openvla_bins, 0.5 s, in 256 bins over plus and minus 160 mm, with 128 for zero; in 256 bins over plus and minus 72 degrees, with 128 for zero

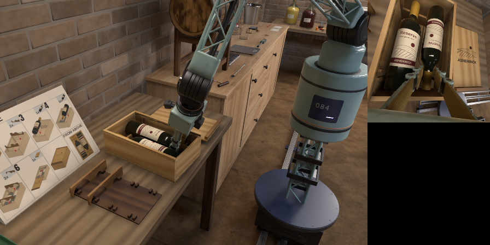R -22 81 1142, -17 57 81, 50 -65 57, 38. Camera 730, 3 -86 -52

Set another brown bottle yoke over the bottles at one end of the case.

134 86 78 126 132 132 56
